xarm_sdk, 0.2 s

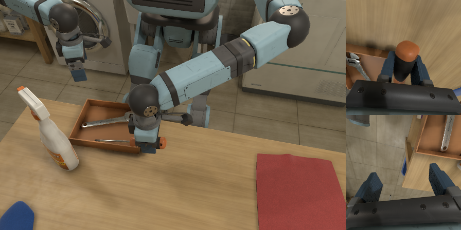R 509 -196 147, 0 0 -100, 91 41 0, 94. L 711 91 96, 0 1 -100, 99 12 0, 33. Camera 1123 249 748, -62 -14 -77, -22 97 0
right.set_servo_cartesian([509.4, -196.0, 146.7, 180.0, 0.1, 114.1])
right.set_gripper_position(850)
left.set_servo_cartesian([711.0, 90.6, 95.8, 179.7, -0.3, 97.1])
left.set_gripper_position(297)

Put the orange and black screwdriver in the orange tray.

right.set_servo_cartesian([509.1, -196.1, 146.4, 180.0, 0.1, 114.0])
left.set_servo_cartesian([681.5, 46.7, 93.9, 180.2, 0.2, 103.4])
left.set_gripper_position(0)
